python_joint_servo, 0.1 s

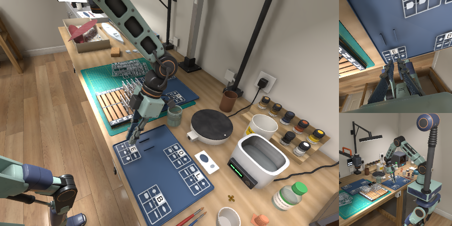R joints -5 51 -15 94 10 62 -12, 442 -49 863, -42 0 -91, -2 -100 1, 14. Torso joints 398. Base. Camera 335 -426 1338, 42 60 -68, 85 -52 6
arm.servo_j([-0.090, 0.888, -0.255, 1.638, 0.171, 1.079, -0.209])
arm.gripper.move(0.014)
torso.move(0.398)
base.move(0.000, 0.000, 0.000)

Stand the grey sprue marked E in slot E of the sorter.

arm.servo_j([-0.082, 0.920, -0.252, 1.613, 0.170, 1.091, -0.212])
